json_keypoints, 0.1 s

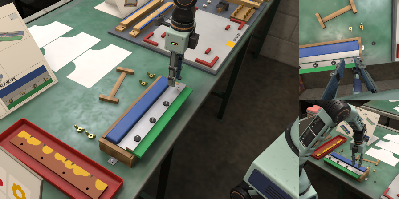R 465 32 943, 0 0 -100, 42 -91 -1, 34. Base. Camera 11 571 1520, 51 -49 -70, -65 -75 5
{"arm": {"points": [465.4, 31.2, 1063.1, 453.9, 56.4, 943.2, 476.3, 7.2, 943.0]}, "base": [0.0, 0.0, 0.000]}

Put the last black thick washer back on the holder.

{"arm": {"points": [496.1, -16.2, 1062.7, 487.2, 10.0, 942.9, 504.4, -41.2, 942.6]}, "base": [-0.1, 0.1, 0.000]}
